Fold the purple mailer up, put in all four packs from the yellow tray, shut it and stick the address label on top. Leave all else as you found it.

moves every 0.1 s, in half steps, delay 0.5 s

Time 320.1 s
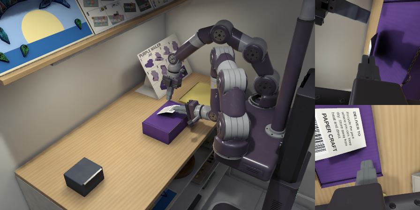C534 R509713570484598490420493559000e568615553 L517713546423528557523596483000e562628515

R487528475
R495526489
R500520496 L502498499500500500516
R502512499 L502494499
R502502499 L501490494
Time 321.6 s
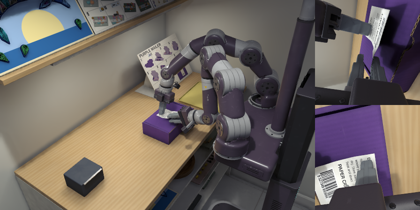C534 R500723554484598490420493560000e560622546 L505715529425542551535591477016e547622507

R543510470 L404468450500490500500
R520520487 L417474458500494500500
R505518497 L433480469
R503506501 L453486478
R504486500 L475490487500498500500
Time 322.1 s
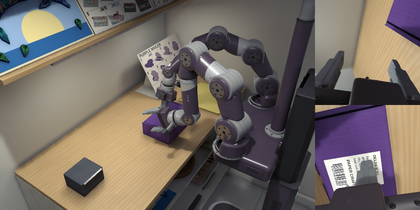C534 R505720549484598490420493560000e564617543 L478705512421544542539590479094e528610485

R511472495
R531478478
R548496464
R541512471
R520522487
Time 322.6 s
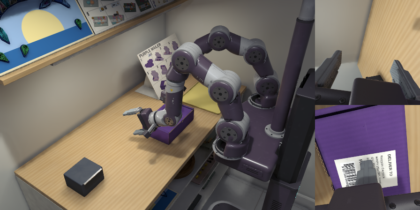C534 R508722548484598490420493560000e565617543 L463701505420544540540590481094e523607474

R505518497
R503504501
R505476504500504500500
R509452511500506500500
R519438533498510501500
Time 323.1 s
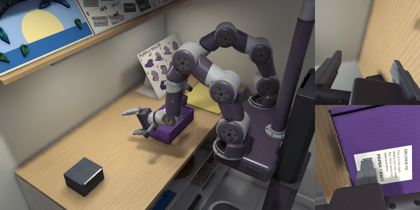C534 R516722542484598490420493560000e569613540 L463700504420544540540590481094e523607474

R531440556497514499540
R542452580497520499540
R552464597499524498540
R557470604499524498540
R557472604499524498540
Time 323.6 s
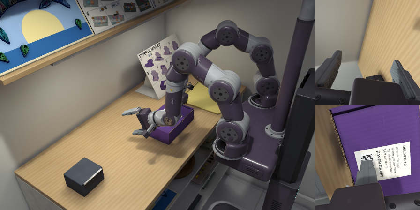C534 R517715545483598490423493563000e573609540 L463700504420544540540590481094e523607474

R554472600499522498526
R554474596499520498500
R549476585499514498500
R540480570501508497500
R530484554
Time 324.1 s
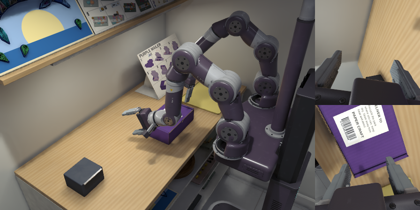C534 R529705569481598491437495577080e585603549 L463700505420544540540590481094e523607474

R522490538502502499500
R514494522
hold
hold
hold
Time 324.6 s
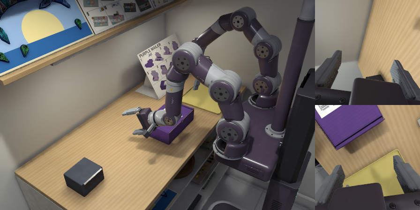C534 R540700589481598492445497584094e591602556 L463700505420544540540590481094e523607474

hold
hold
L503498501
hold
hold
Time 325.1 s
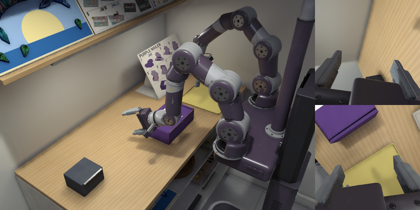C534 R542699592481598492446496584094e592602557 L463700505420544540540590481094e523607474

hold
hold
hold
hold
hold
hold
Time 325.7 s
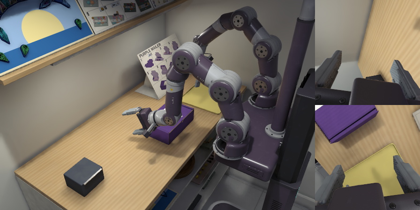C534 R542699592482598492446496584094e592602557 L463700505420544540540590481094e523607475

hold
hold
hold
hold
hold
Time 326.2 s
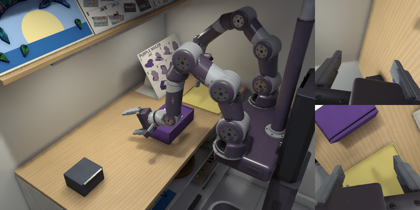C534 R542699592482598492446496584094e592602557 L463700505420544540540590481094e523607475

done
